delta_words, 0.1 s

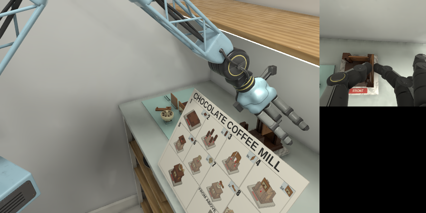R 323 482 667, 58 80 15, 34 -8 -94, 0, tips 0 -13 175, 30 102 174, 0 10 178, -30 97 176. Base. Camera 1438, -4 52 85, 100 8 0

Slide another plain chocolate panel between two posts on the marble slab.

R down 5 tipaway 0t500510496i500506496m500483492r500500500 B500500500
